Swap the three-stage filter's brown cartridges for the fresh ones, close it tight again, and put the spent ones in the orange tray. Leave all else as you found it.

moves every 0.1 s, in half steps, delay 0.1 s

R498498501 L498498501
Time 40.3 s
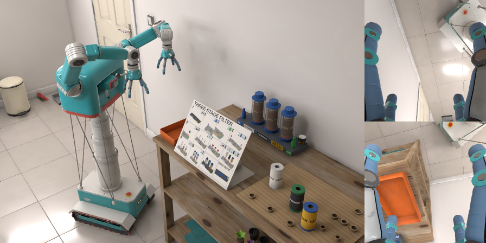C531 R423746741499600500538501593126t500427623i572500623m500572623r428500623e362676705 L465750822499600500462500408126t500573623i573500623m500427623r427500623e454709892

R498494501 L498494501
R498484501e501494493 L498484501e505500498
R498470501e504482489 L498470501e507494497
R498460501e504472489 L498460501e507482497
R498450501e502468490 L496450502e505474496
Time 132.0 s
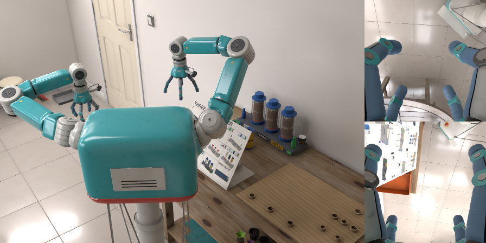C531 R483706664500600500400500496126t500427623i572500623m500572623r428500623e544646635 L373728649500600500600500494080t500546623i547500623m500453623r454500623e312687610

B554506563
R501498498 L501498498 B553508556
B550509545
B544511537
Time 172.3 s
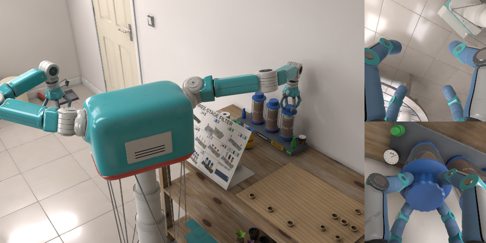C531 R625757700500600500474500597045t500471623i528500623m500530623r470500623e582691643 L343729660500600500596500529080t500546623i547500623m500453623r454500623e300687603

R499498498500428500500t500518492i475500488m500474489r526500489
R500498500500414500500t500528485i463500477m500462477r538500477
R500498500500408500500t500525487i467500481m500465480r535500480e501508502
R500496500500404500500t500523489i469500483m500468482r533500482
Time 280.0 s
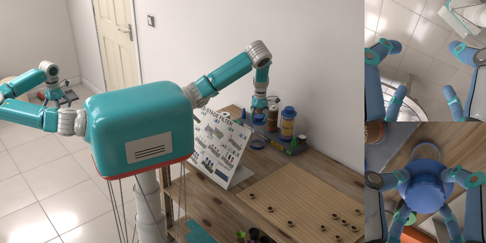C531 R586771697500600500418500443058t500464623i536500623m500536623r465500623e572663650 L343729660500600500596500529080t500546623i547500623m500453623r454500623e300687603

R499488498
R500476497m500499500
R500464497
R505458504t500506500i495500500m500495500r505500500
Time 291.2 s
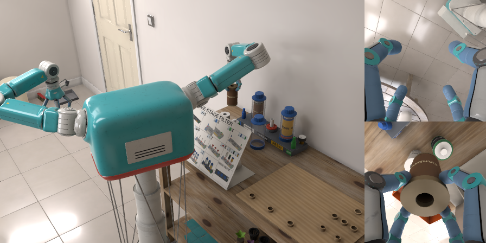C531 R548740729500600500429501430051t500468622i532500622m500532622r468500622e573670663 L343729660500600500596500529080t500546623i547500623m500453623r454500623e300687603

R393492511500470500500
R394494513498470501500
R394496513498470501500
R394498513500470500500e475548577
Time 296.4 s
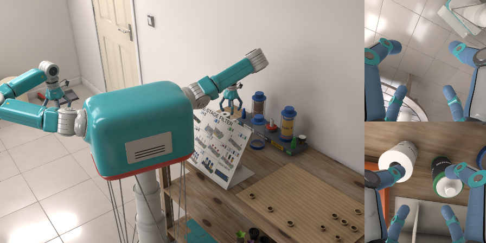C531 R554775722500600500504500400070t500459623i541500623m500542623r459500623e573676669 L343729660500600500596500529080t500546623i547500623m500453623r454500623e300687603

R517514447
R509508473500500500500
R504502492
hold
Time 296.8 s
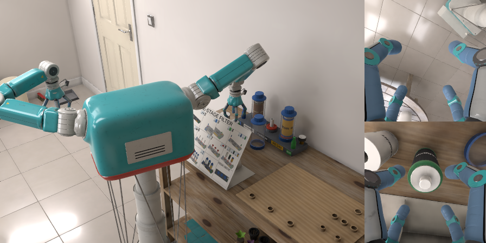C531 R557777715500600500504500400070t500459623i541500623m500542623r459500623e573672666 L343729660500600500596500529080t500546623i547500623m500453623r454500623e300687603

hold
R502522499
R500544500
R502550499
R500544500t500504500i496500500m500496500r504500500
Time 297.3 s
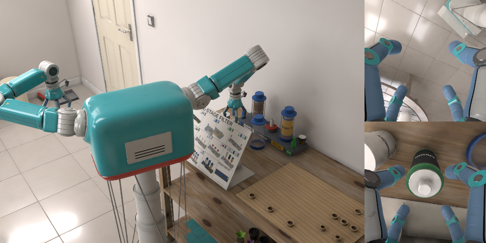C531 R557783715500600500504500400070t500459623i541500623m500542623r459500623e574678669 L343729660500600500596500529080t500546623i547500623m500453623r454500623e300687603

R502530499t500511500i490500500m500489500r511500500
R502518499t500509498i487500498m500486498r513500498
R500508500t500502500i498500500m500498500r502500500
Rt500503500i498500500m500497500r503500500
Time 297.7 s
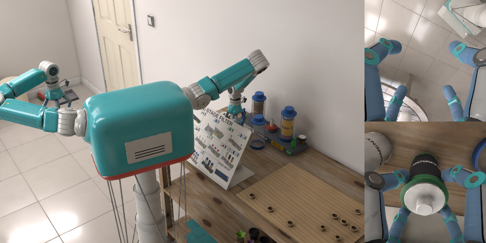C531 R557790715500600500504500400054t500466623i533500622m500533622r466500623e575682671 L343729660500600500596500529080t500546623i547500623m500453623r454500623e300687603

Rt500517495i478500493m500477493r523500493
Rt500530486i461500479m500460479r540500479
Rt500533482i456500472m500456472r544500472
Rt500529485i460500477m500460477r540500477
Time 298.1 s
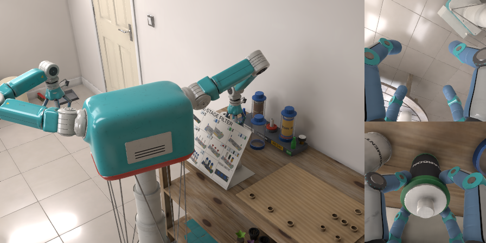C531 R557790716500600500504500400050t500469622i532500622m500532622r468500622e575682671 L343729660500600500596500529080t500546623i547500623m500453623r454500623e300687603

R502494499t500525489i465500483m500465482r535500482
R502484499t500523490i467500485m500467484r533500484
R502472499500498500500t500522491i469500486m500468485r532500485
R504450499500486500500m500469486r531500486
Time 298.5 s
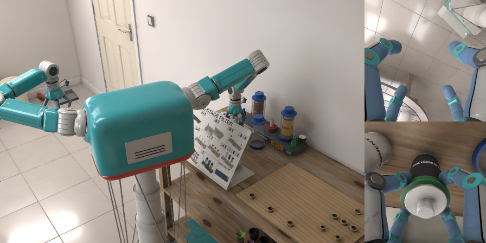C531 R557788716500600500504500400050t500469622i532500622m500532622r468500622e574680670 L343729660500600500596500529080t500546623i547500623m500453623r454500623e300687603

R513432500500474500500t500521491i470500486r530500486
R532422503500466500500t500521492i470500487m500470487e493454468
R551424504500466500500
R569434505500466500500
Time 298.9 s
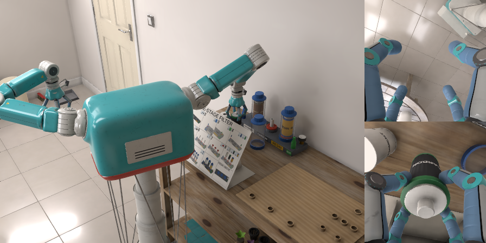C531 R562774716500600500524500403050t500469622i532500622m500532623r468500622e573670663 L343729660500600500596500529080t500546623i547500623m500453623r454500623e300687603

R580446507500466500500i471500487r529500487
R586458510500466500500t500520492m500471487
R589468508500466500500
R592474508500464500500i472500488r528500488
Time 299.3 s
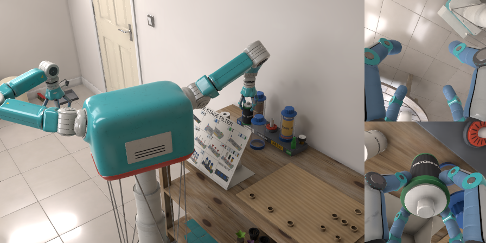C531 R579764718500600500547500412050t500468622i532500622m500532622r468500622e572667660 L343729660500600500596500529080t500546623i547500623m500453623r454500623e300687603

R594480508500464500500
R593486510502466499500
R587490509500466497500
R570492507499466498500
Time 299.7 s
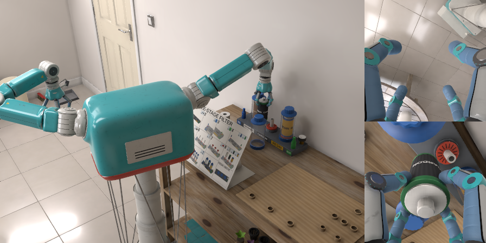C531 R600761720500600500568501427050t500468622i532500622m500532622r468500622e574672663 L343729660500600500596500529080t500546623i547500623m500453623r454500623e300687603

R552494506500468500500
R528496501502480499500
hold
hold
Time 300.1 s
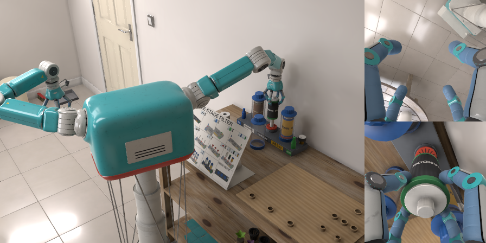C531 R609760721500600500581500441050t500468622i532500622m500532622r468500622e575675665 L343729660500600500596500529080t500546623i547500623m500453623r454500623e300687603

hold
R501510502
R501520502
R501522502
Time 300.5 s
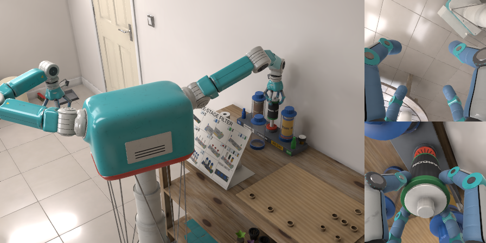C531 R609762722500600501581500441050t500468622i532500622m500532622r468500622e575677666 L343729660500600500596500529080t500546623i547500623m500453623r454500623e300687603

R500514500
R499506498
hold
hold
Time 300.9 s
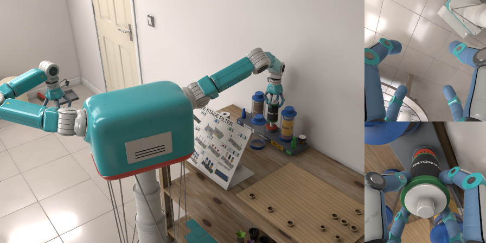C531 R609765722500600501581500441050t500468622i532500622m500532622r468500622e575678667 L343729660500600500596500529080t500546623i547500623m500453623r454500623e300687603

hold
R502524499
R502546499
R500544500
R500530500t500515495i478500492m501477492r522500492
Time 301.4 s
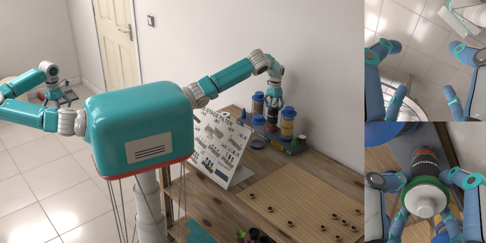C531 R609772722500600500581500441050t500468622i532500622m500532622r468500622e575682670 L343729660500600500596500529080t500546623i547500623m500453623r454500623e300687603

R499514498500498500500t500505499i492500498m500492498r508500498
Rt500499500i501500500m500501500r499500500
Rt500498500i502500500m500502500r498500500
R502500499t500497500i503500500m500503500r497500500
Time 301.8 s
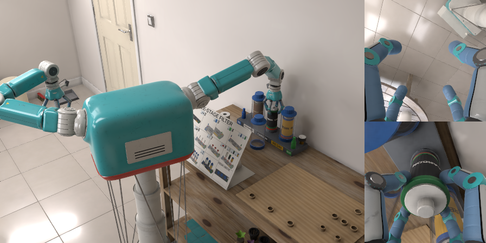C531 R609775722500600500581500442054t500467623i534500623m500534623r467500623e575683670 L343729660500600500596499529080t500546623i547500623m500453623r454500623e300687603

Rt500496500i503500500m500503500r496500500
Rt500494500i506500500m500506500r494500500
hold
hold
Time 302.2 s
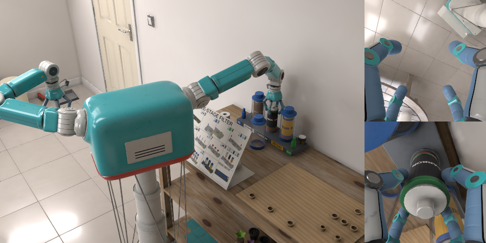C531 R609775722500600500581500442063t500461623i538500623m500538623r462500623e575683670 L343729660500600500596500529080t500546623i547500623m500453623r454500623e300687603

R500488500t500500501i500500501m500500501r500500501
R500476500t500501500m500499500r501500500
R500460497t500501500m500499500r501500500
R496452495500502500500t500503500i497500500m500497500r503500500
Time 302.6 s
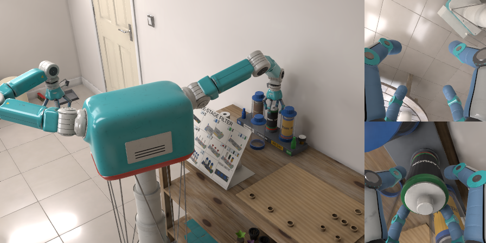C531 R609772722500600500581500442065t500461623i539500623m500539623r461500623e575681669 L343729660500600500596500529080t500546623i547500623m500453623r454500623e300687603

R486452485500512500500t500507499i490500498m500490498r510500498
R474458472500524500500t500502500i498500500m500498500r502500500
R462464456500532500500
R452468446498532501500
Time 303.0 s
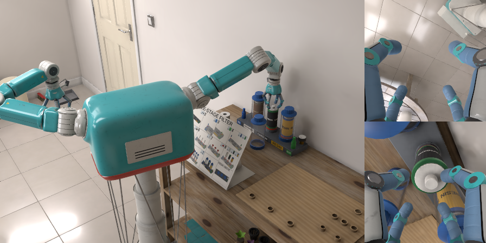C531 R605763718501600500573500432056t500465623i534500623m500534623r466500622e574670662 L343729660500600500596500529080t500546623i547500623m500453623r454500623e300687603

R446474443498532501500e484446449
R445480441501532502500
R446486443501532502500
R452490446500532500500
